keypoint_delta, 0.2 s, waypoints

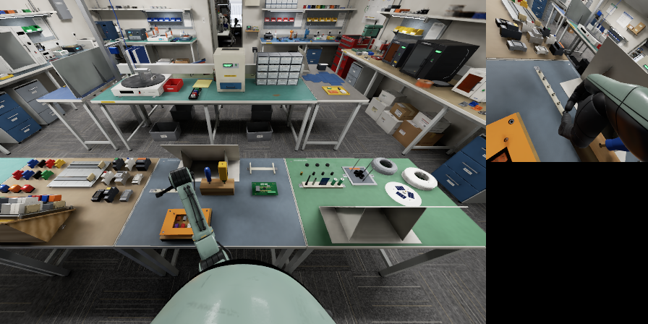R -317 704 492, -1 100 1, -50 -2 86, 0, tips 22 41 129, 25 67 131, 8 53 78, -13 51 69. Base. Head 0 45. Camera 811, 0 71 71, 100 0 0

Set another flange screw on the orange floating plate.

R546500473504500494500501502t500504498i501496498m500500500r500499500 B500500500 E500500
